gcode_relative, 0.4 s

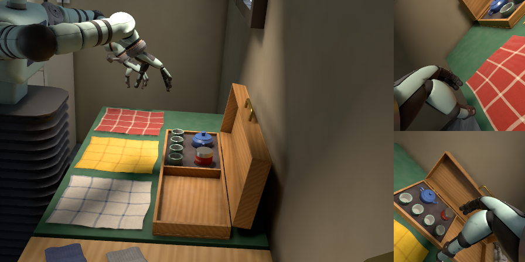R 529 -221 1055, 0 0 -100, 100 0 0, 81, tips 13 -10 103, 18 89 104, 3 90 105. L 426 232 904, 1 0 -100, -100 2 -1, 46, tips 13 -10 105, 18 -68 105, 4 -69 105. Base. Camera 622 -1540 1483, 4 92 -40, 100 -1 8

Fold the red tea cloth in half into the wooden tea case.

T2 G91 G1 X-4.5 Y1.8 Z-1.6 A0.0 B0.0 C0.0 S46.1
